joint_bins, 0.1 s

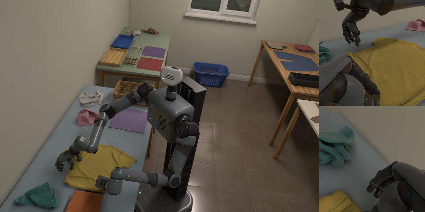R joints 55 30 -57 80 25 -85 82, 694 -108 868, -1 -1 -100, 89 -46 -1, 36, tips 17 20 124, 26 73 125, 6 73 124, -15 74 121. L joints 24 18 -5 98 69 -97 -12, 528 109 871, -42 -32 -85, -60 80 -1, 0, tips 16 -39 124, 24 -50 125, 6 -51 126, -13 -48 120. Torso joints 623. Base. Camera 911 1012 2098, -50 -65 -57, -82 56 9

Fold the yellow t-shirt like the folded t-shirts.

128 124 126 120 126 133 129 96 128 128 128 128 128 128 128 128 128 128 128 128 128 128 128 128 128 128 128 0 128 128 128 128 128 128 128 128 128 128 128 128 128 128 128 128
